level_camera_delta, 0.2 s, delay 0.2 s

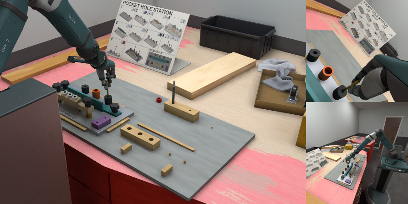R -167 668 1280, 4 100 5, 44 -6 89, 0, tips 15 37 125, 16 57 126, 7 44 67. Base. Camera 779, 1 50 87, 100 -1 0

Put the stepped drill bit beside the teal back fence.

R500500500500500500511t500491500i499509500m500499504 B500500500
